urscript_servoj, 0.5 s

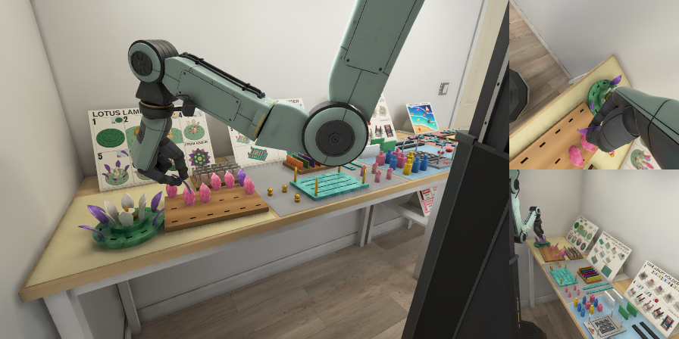R joints -1 9 109 -9 -103 -52, 524 -45 137, -18 -58 -79, 65 54 -54, 0, tips 19 46 148, 22 65 150, 8 54 76, -14 51 67. Torso joints 832. Base. Camera 209 425 357, 24 -90 -36, -97 -25 -2
servoj([-0.0247, 0.1527, 1.8957, -0.1523, -1.7964, -0.9125])
rq_move(255)
set_thumb([0.019, 0.046, 0.148])
set_index([0.022, 0.065, 0.150])
set_middle([0.008, 0.054, 0.076])
set_ring([-0.014, 0.051, 0.067])
set_torso([0.832])
set_base([0.000, 0.000, 0.0000])

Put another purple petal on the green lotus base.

servoj([-0.1112, 0.1636, 1.8492, 0.0586, -1.7315, -1.5823])
set_thumb([0.021, 0.055, 0.146])
set_index([0.023, 0.055, 0.147])
set_ring([-0.014, 0.051, 0.068])
